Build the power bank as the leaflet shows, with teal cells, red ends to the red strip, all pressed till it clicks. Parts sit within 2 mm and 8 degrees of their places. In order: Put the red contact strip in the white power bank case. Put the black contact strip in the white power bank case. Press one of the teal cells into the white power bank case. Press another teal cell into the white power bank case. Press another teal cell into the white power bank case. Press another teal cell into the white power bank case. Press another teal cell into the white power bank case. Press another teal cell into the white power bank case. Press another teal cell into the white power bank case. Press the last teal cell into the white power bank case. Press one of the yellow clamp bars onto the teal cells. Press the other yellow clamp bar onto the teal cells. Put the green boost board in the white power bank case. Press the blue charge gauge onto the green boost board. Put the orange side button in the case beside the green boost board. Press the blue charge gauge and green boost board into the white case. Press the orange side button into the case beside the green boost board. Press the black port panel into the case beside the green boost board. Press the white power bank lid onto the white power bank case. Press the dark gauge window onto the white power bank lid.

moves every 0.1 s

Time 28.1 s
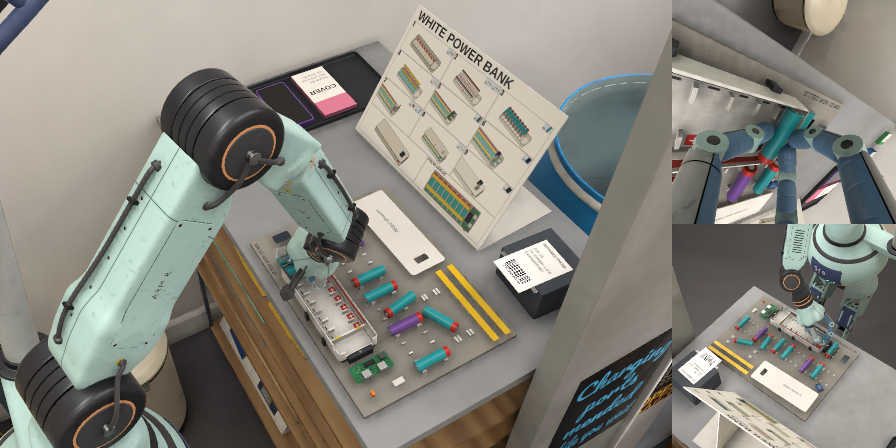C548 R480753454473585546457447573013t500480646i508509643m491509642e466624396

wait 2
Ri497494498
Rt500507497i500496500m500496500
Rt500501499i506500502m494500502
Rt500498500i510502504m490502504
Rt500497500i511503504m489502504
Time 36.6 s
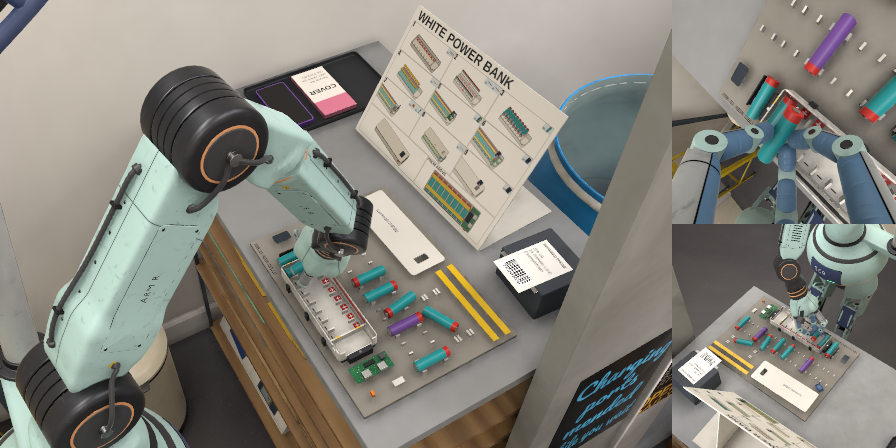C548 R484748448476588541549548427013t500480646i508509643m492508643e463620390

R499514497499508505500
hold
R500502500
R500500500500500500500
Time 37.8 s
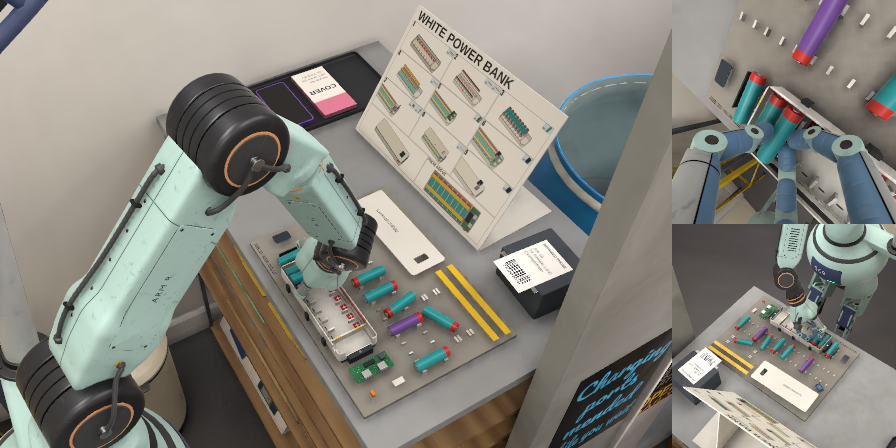C548 R483755447473587541544549425012t500480646i508508643m492508643e468624394

hold
Rt500507497i500496499m500497499
R500500500499500500500t500502499i506500502m494500502
R499493500494500497500t500498501i511503504m489502504
R498486502489500493500i512503504m489503504
R496485506486500491500i510503503m490503503
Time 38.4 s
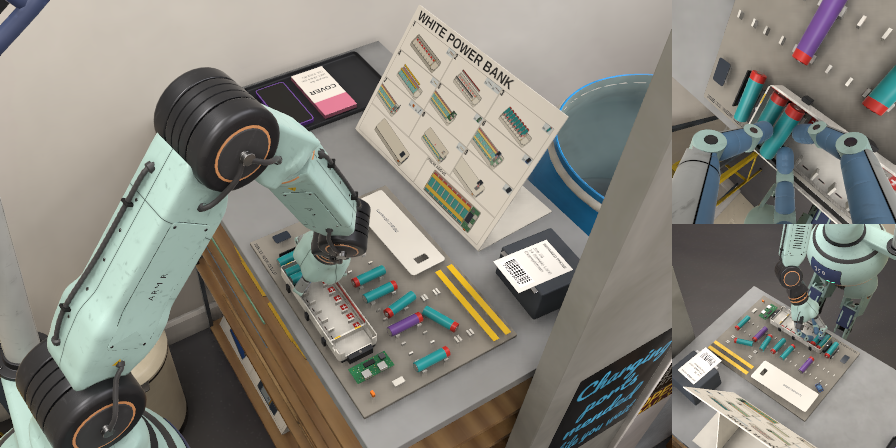C548 R483752447477591533546540421024t500479646i516511646m484510646e464622394

R494489509485501490500i507501501
R494493512486501490500
R494497512488500491500i499500500m501500500
R496502507492500495500m502499499
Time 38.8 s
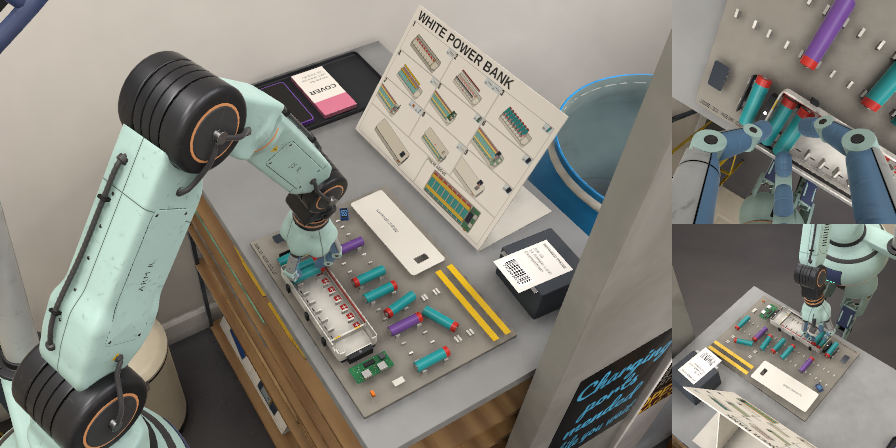C548 R481749451491599514550517415032t500478647i522512647m479512647e456619397

R499506502i497499500
R501508499
R500509499m502500500
R500508500i498500500
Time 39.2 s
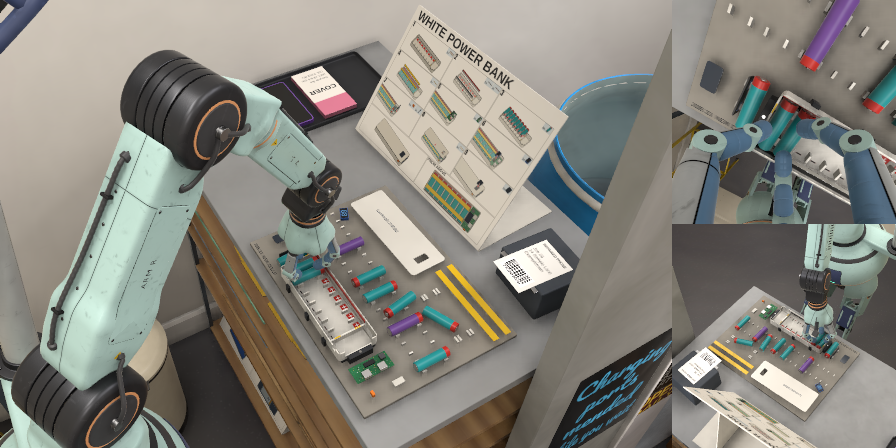C548 R481751451493599512550514414029t500478647i520511646m480511646e456621399

R499508500
hold
R499508501
hold
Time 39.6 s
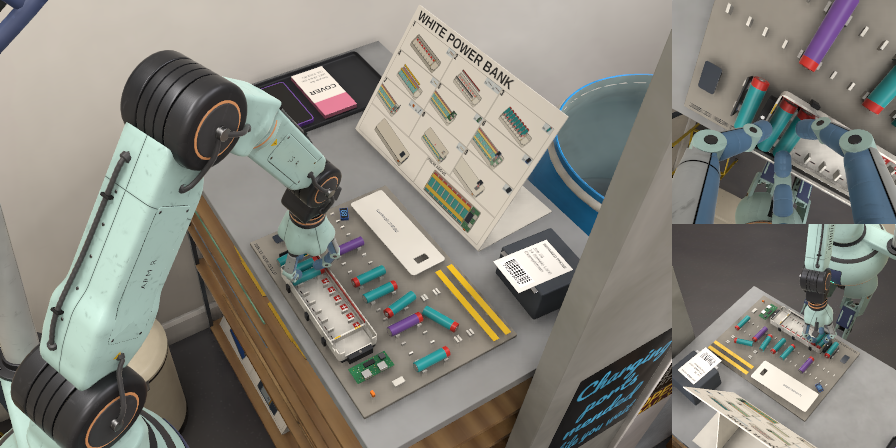C548 R481751451493599511550513414028t500478647i520510646m480510646e456621400

Ri498501501m502502501
R498507502t500493500i504505501m497505501
R496501506t500482500i517512501m484513501
R492494512501499501500t500472500i530519499m470520500
R486493524501498500500i533518498m468519499
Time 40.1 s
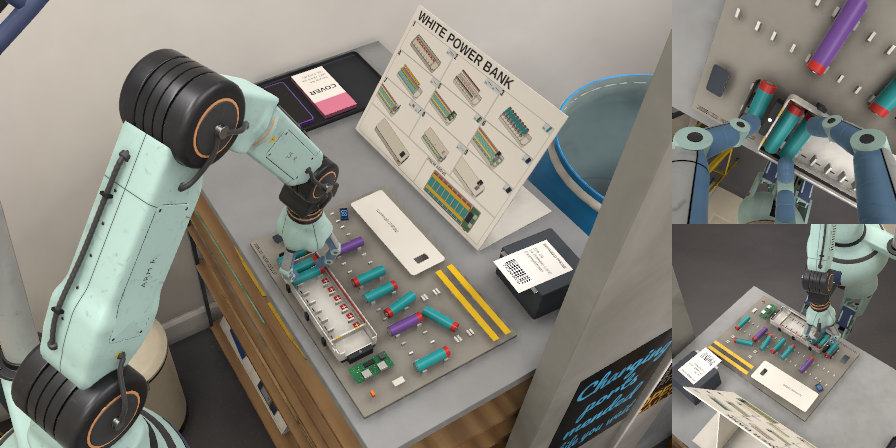C548 R480750454493599511551513415063t500460647i533521647m467521647e455621400

R482495533501497500500i517509498m483508498
R483500531500497500500i502500500m498499499
R488502522500498501500i495496502m505496501
R494502511501499501500i495496501m505496501
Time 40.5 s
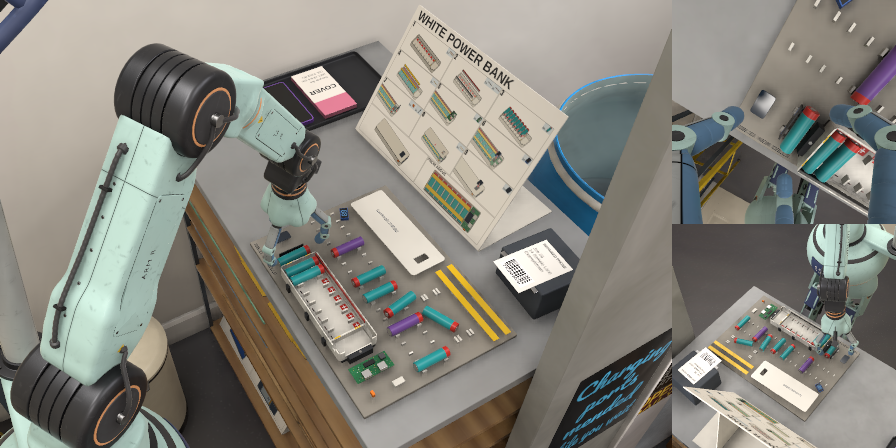C548 R473750466492599511554513417092t500449647i548528646m453528646e453623406

R498501504
Rm501499500
hold
R500501499
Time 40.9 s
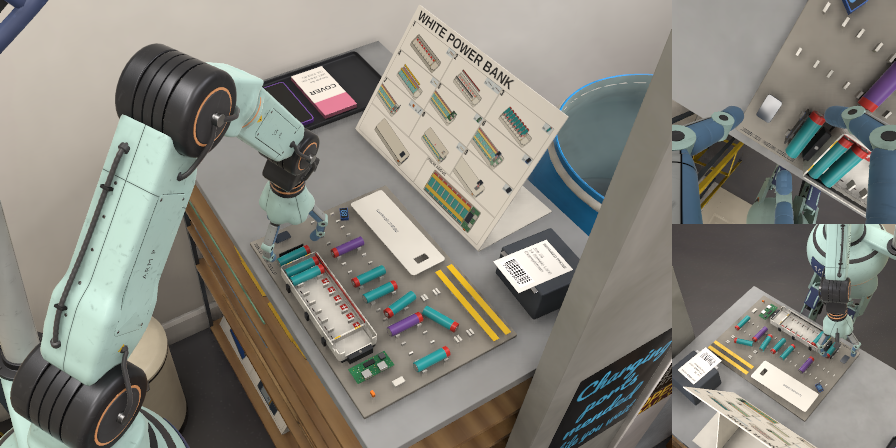C548 R472750467492599512554514417087t500448647i545526646m455526647e453623407

R501507499
R501514499
R501516500
R501515500
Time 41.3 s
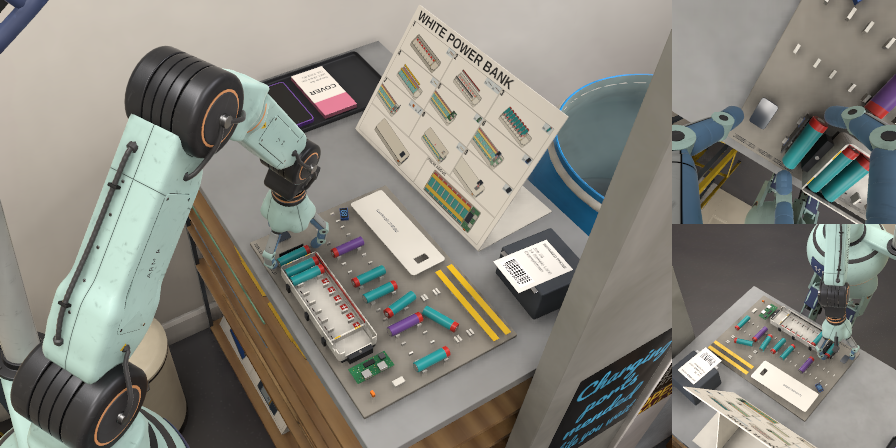C548 R472756467492599512554514417087t500448647i545526646m455526646e454626409

R501508500
hold
hold
Rt500505500i495497500m504497500
hold
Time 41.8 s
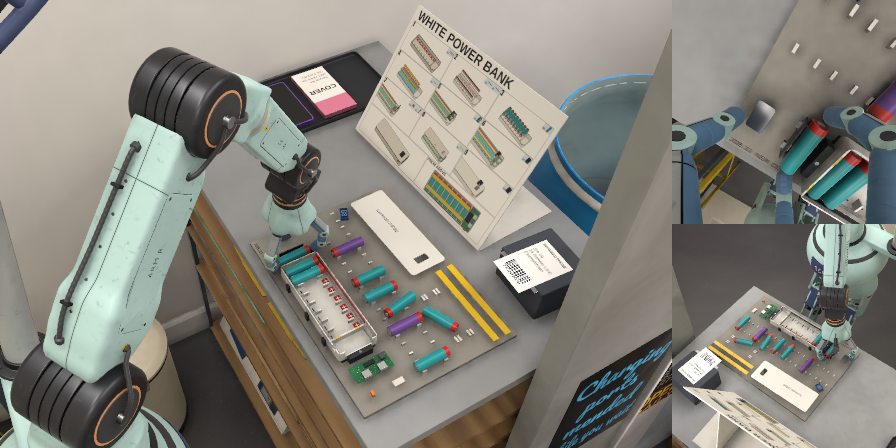C548 R473757467492599512554514417082t500451647i543524646m457525646e455627410

Rt500505500m504498500
Rt500504500i496498500m504498500
Rt500504500i495497500m505497500
Rt500502500i498499500m503499500
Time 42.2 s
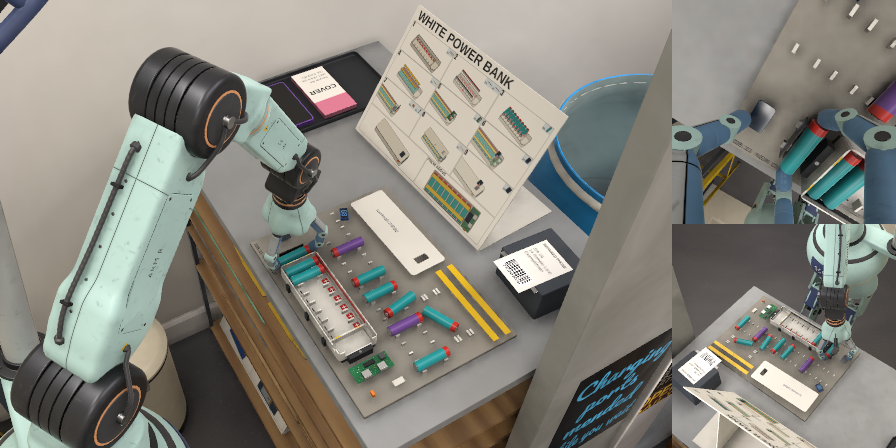C548 R473757467492599512554514417073t500456647i539522646m460522647e455627410

Rt500503499i495497499m505497499
Rt500500499i498499500m502500500
Rt500499500
R499499500m503500500
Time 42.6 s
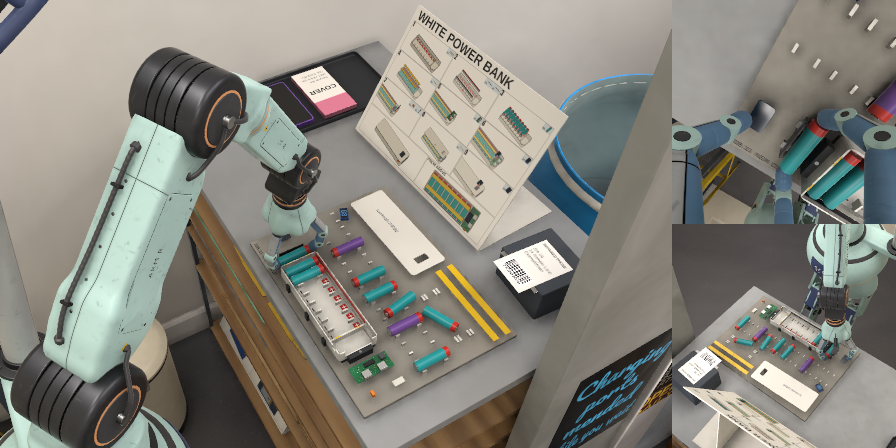C548 R473757467492599512554514417073t500456646i539522647m460522647e455627410

R500496501
R504489503
R509484506i497500500m504499500
R519488513500501500500
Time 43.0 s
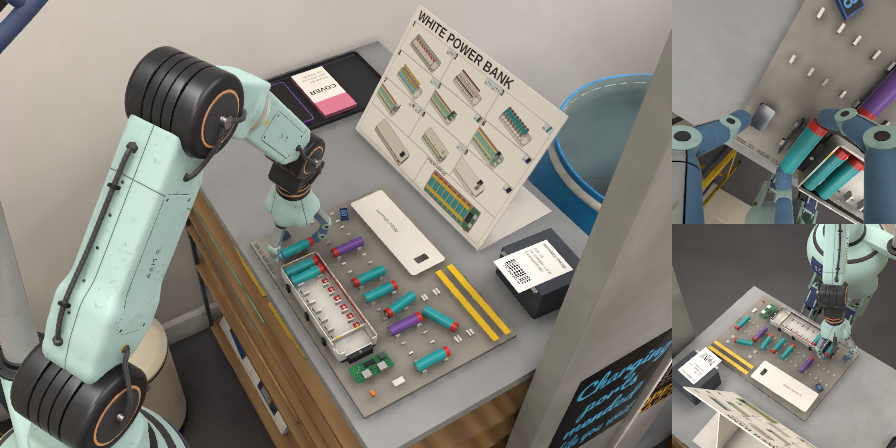C548 R475752469492599512554514417073t500456647i539522647m461522647e455625408

R528495520500502500500i496499500
R532500523499502500500
R532501523500502500500i495499500
R526503518500502500500
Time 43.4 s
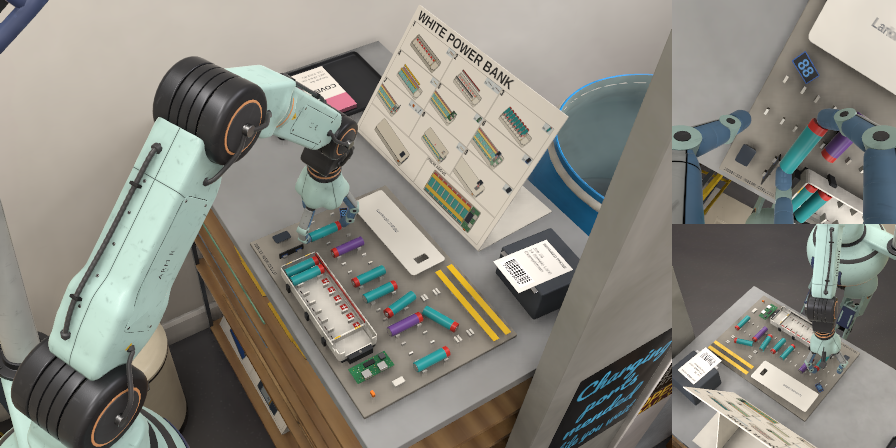C548 R489752479492599512551514415073t500456647i539522647m461522647e460632413

R518504513500502499500m504499499
R509503506i495499499m505499499
hold
R500500500501500500500
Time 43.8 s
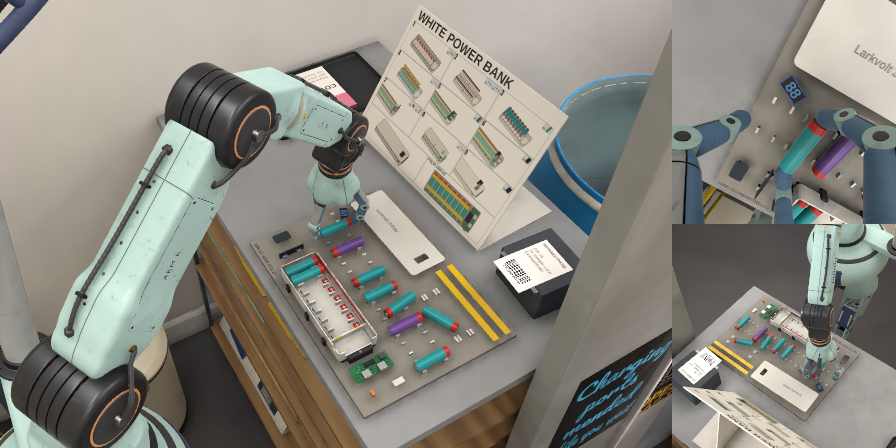C548 R492753481493599512550514414073t500456647i539522647m461522647e462636416

Ri494500499
Rm505500499
R500501500m506500499
R500505499i494499499
R500509499
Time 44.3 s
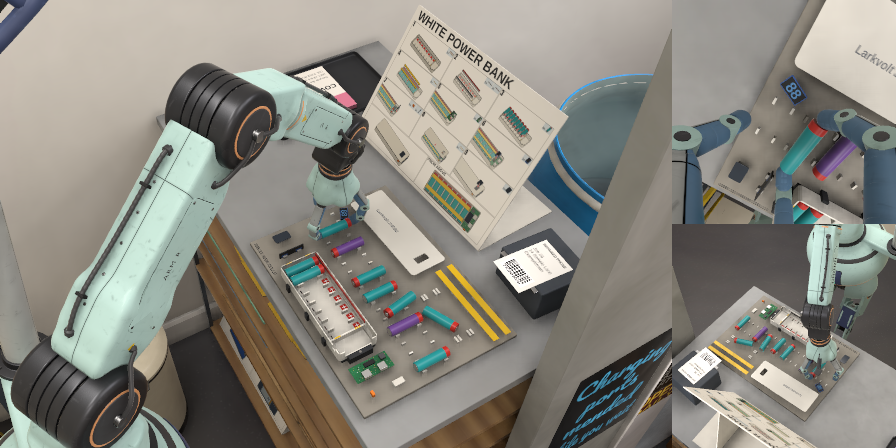C548 R492754481493599512550514415073t500456647i538522647m461522646e463636416

R500509499
R500507499
R500504500m507499499
hold
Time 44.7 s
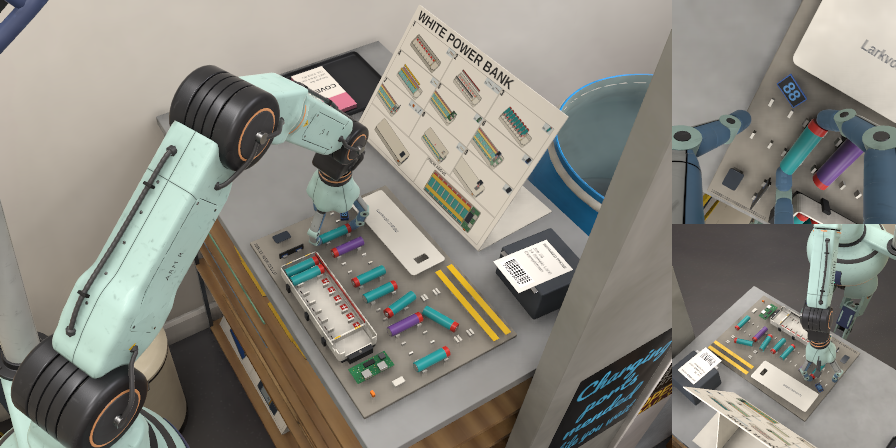C548 R492757481493599512550514415073t500456647i538522647m461522646e463638416

hold
Rt500494500i500502500m501502500
Rt500493500i501503500m500503500
Ri502504500m499503500
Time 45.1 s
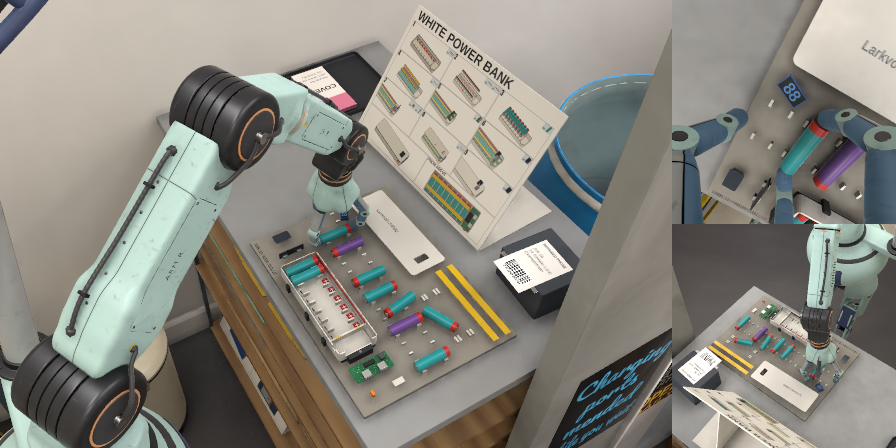C548 R492757481493599512550514415078t500451647i539523647m460524646e463638417

Ri503503500m498503500
Rm498502500
Ri503500500m497501500
Rm497500500
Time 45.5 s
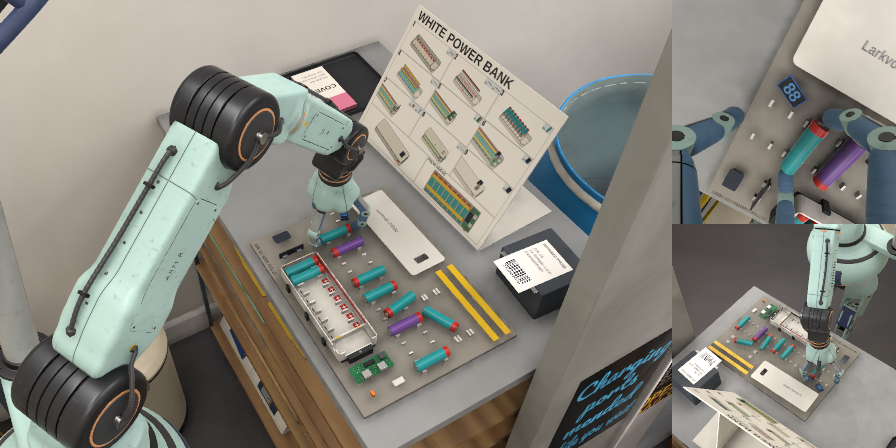C548 R492757481493599512550514415084t500449647i542526647m458526646e463638417

R500497500
R500494499i501500500
R501489498i501500500
R502486497
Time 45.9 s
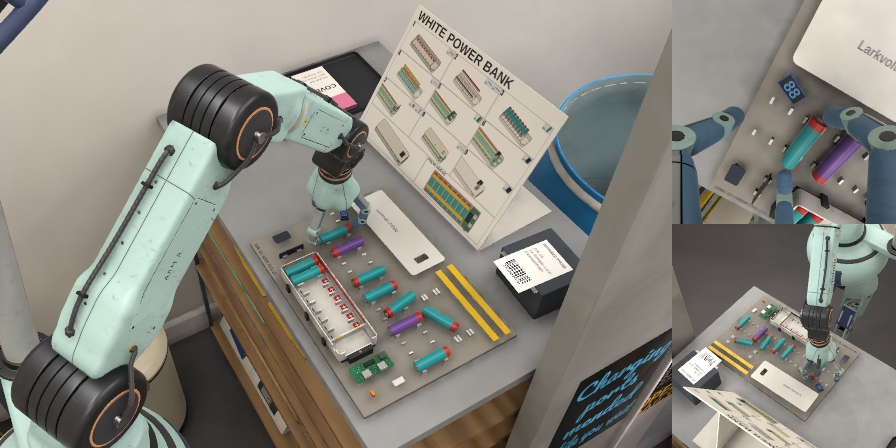C548 R492754480493599512550514415085t500449647i543525646m456526646e463636415

R502490498
hold
hold
R500499500499500500500t500506500i495497500m505496500
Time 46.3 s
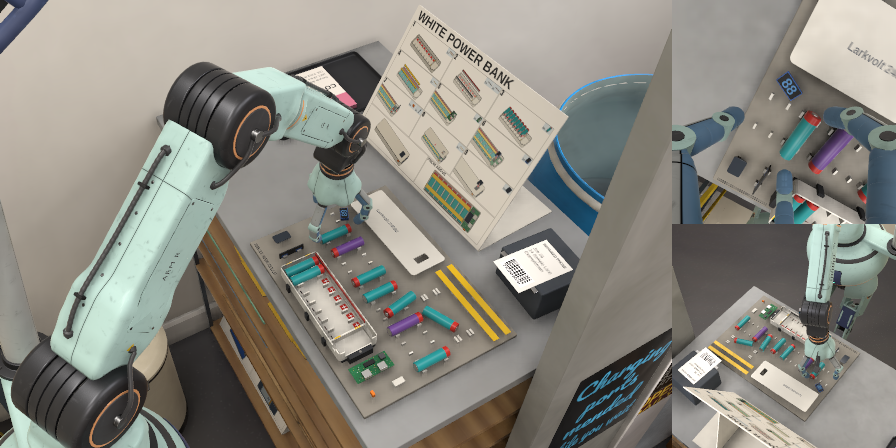C548 R493752480493599512550514415085t500449647i544525646m456526646e462635414

R500498499t500512500i490494500m510493500
R501498498498500499500t500512500i490494500m510494500
R502499497t500512500i490494500m510494500
R502500497497500498500t500512500i490494500m510494500
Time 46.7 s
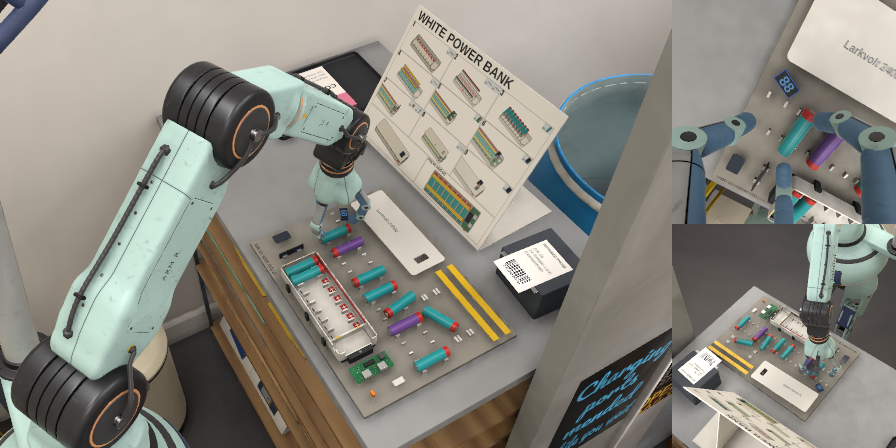C548 R493751479494599510550512414060t500463647i533519647m467519647e462635414

R502500496497500498500t500511500i490494500m510494500
R502500496497500498500t500503499i496497499m504498499
R503500495496500498500t500503500i497498500m503498500
R503500496496500498500t500504499i496498499m504498499
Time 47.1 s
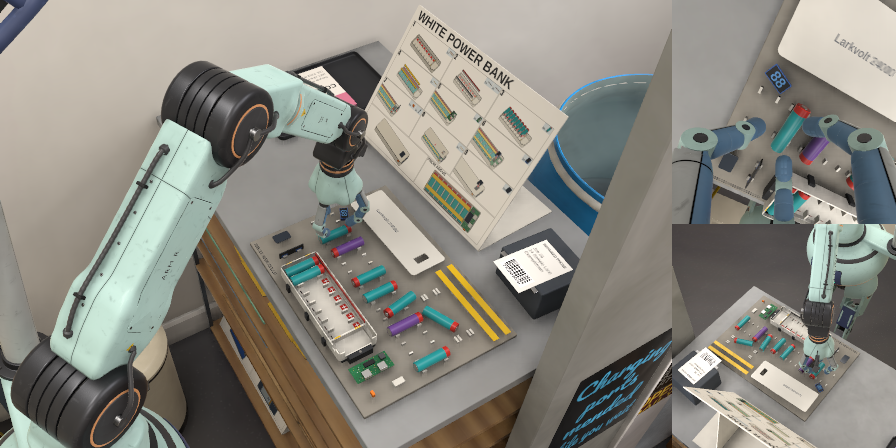C548 R494751477497600505550506414042t500471646i525514646m475514646e462635415

R502500496497500498500t500508498i491495497m509495497
R501500497498500498500t500501500i498499500m502499500
R501500497498500499500t500504499i495497498m505497498
R501500498498500499500t500497502i503502502m497502502
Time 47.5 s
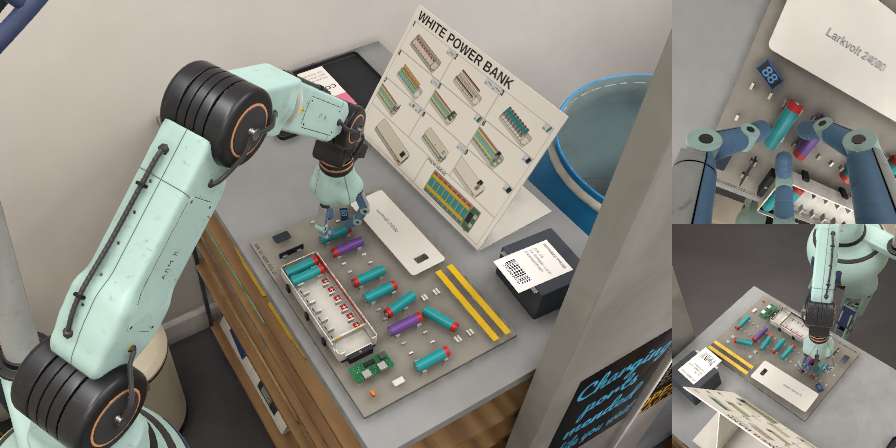C548 R495751476499600501550502414030t500477645i520511645m480511645e461635415

R501500499t500497501
hold
hold
R501507499
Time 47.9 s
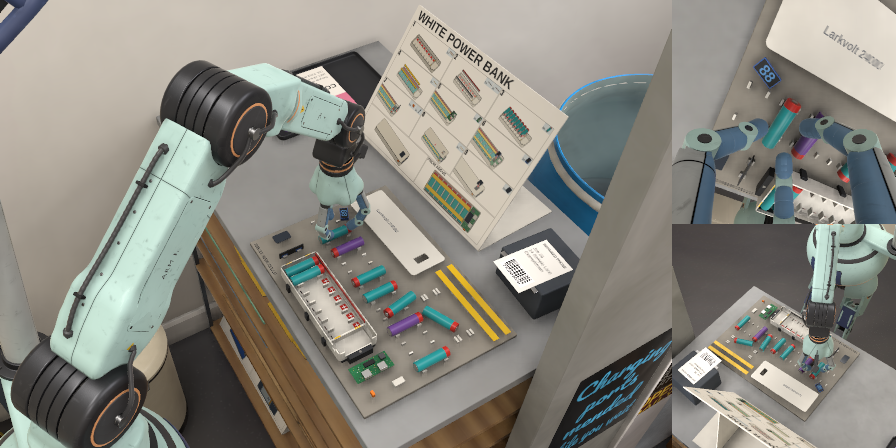C548 R495751475500600500550500414036t500474646i522513647m478513647e461635415

R501514499499500500500
R500516499
R500512500
R500507499
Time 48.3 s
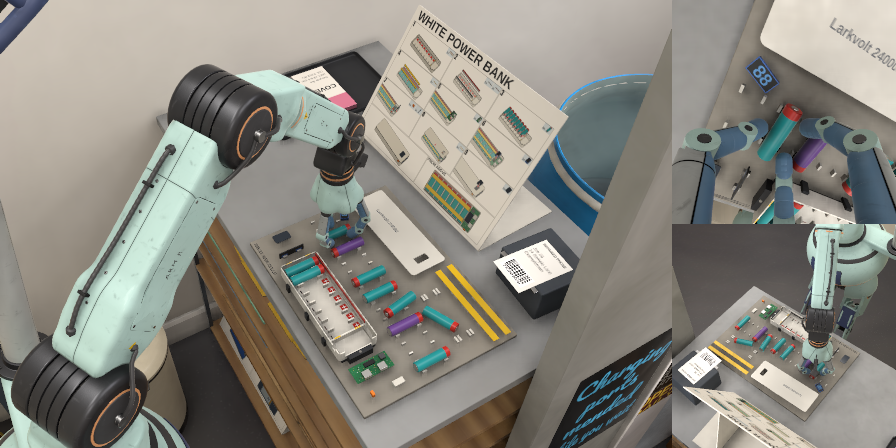C548 R496757475500600499550499414036t500474646i522513647m478513647e463638417

hold
hold
hold
Rt500512500i490494500m510494500
hold
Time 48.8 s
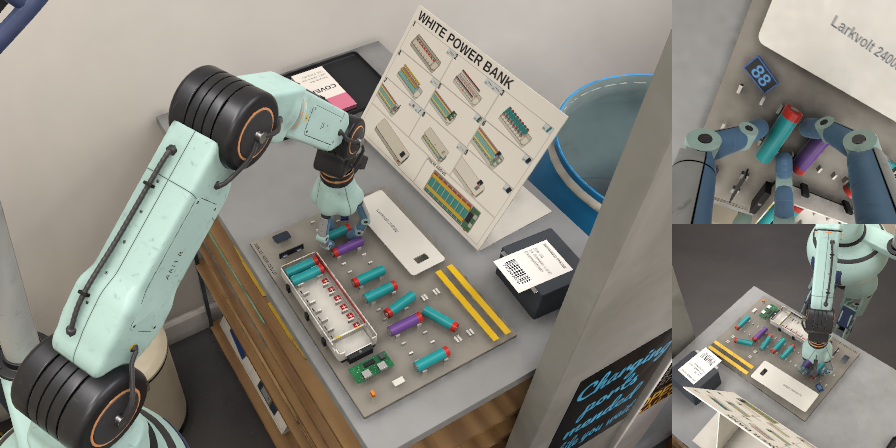C548 R496757475500600499550500414032t500476647i521512647m479512647e463638417

Rt500507500i495497500m505497500
Rt500501497i498499497m502498497
Rt500505495i494496494m507495494
Rt500509494i491494493m510493493
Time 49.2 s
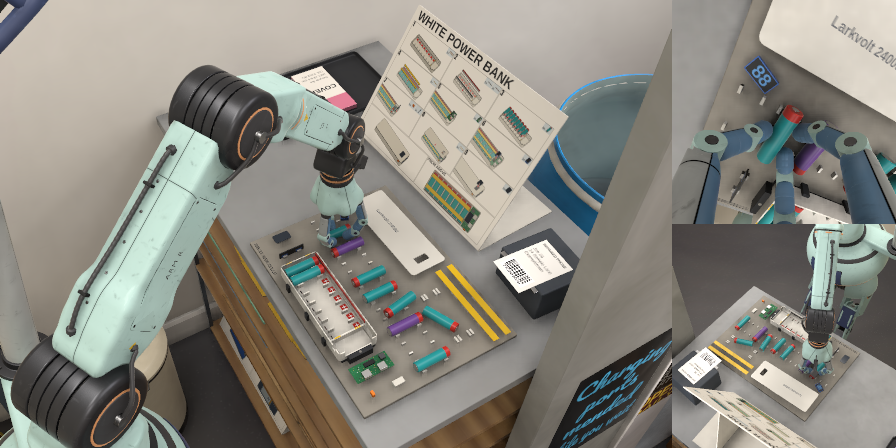C548 R496757475500600499550500414021t500479646i514509645m486509645e463638417

hold
R500498500t500510496i494495497m507494496
R500491500
R499479499
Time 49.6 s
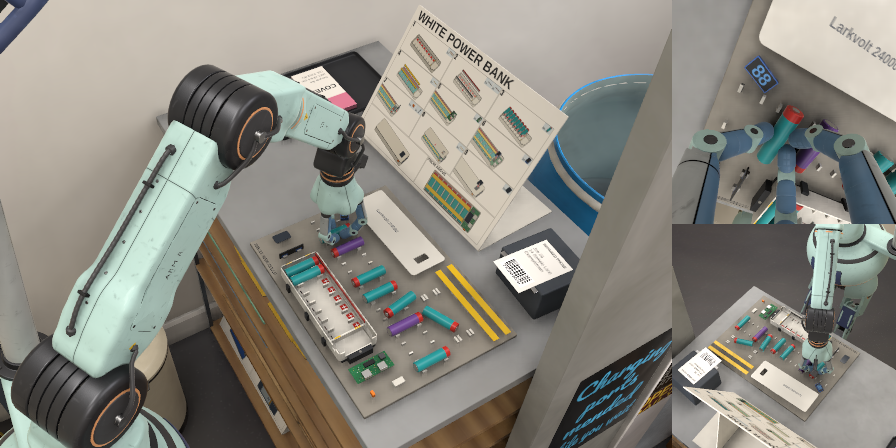C548 R496756475500600499550500414014t500480645i509509642m491508643e462638417

R497474491503500502500
R494478479508500504500
R493485469512499507500
R491493464514499508500
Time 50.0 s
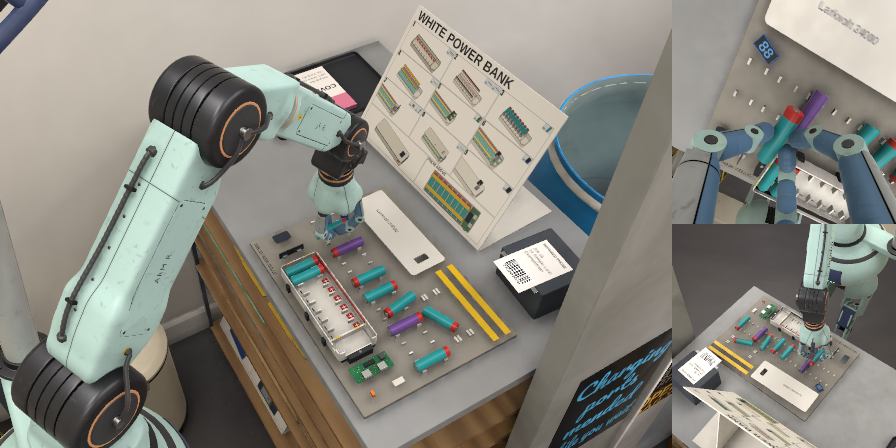C548 R493747467494599510551512415013t500480645i509509643m491509643e461627406

R490499462514500509500
R490501462514500509500
R491501463514500508500
R491502464513500508500
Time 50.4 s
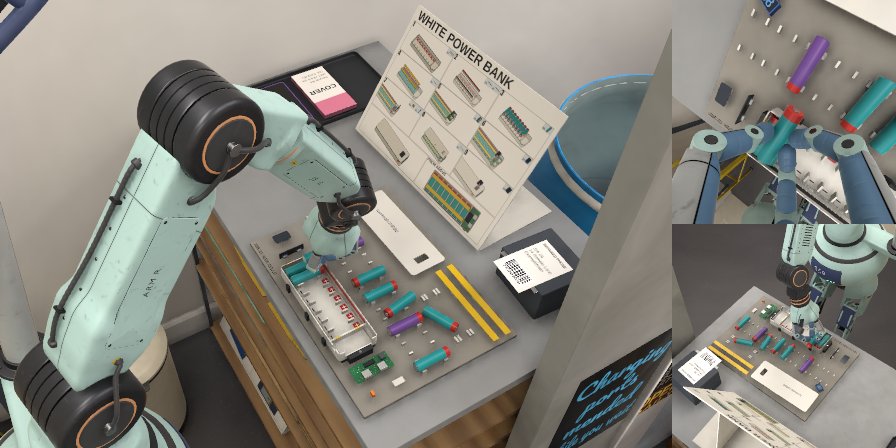C548 R489746451482593531547536419013t500480645i509509643m491509643e461620393

R493507471511500507500
R495514482508500504500
R498513492504499502500
R499507497
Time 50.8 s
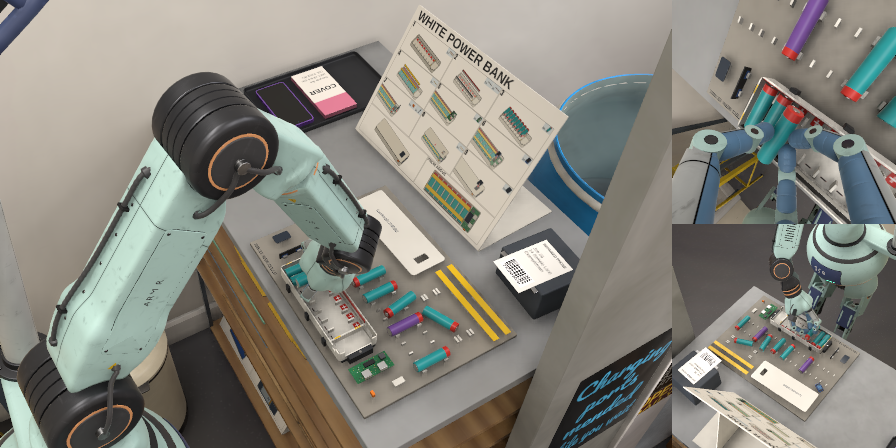C548 R486751443476587542544549425013t500480645i509509643m491509643e466621389

hold
hold
hold
R499505501499500500500
